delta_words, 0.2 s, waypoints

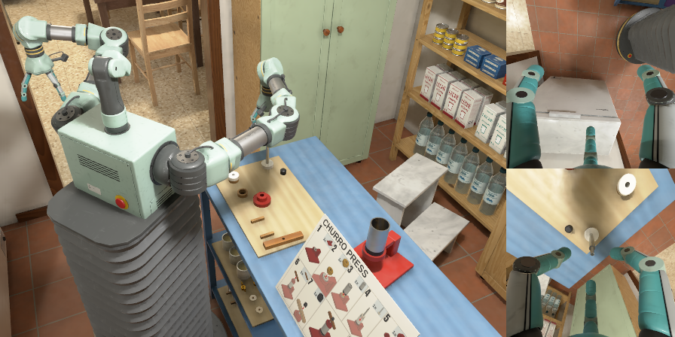R 54 1044 1511, 0 100 0, -61 0 80, 67, tips 0 -41 147, 36 21 146, -36 21 147. L -753 899 1530, 0 100 0, 86 0 -51, 142, tips 0 82 147, 71 -41 147, -71 -41 147. Base. Camera 1246, 0 64 77, 100 1 0

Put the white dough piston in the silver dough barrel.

R down 6 away 2 tipaway 0t500499500i500499500m500500500 L right 1 up 1 near 1 tipaway 0 B500500500
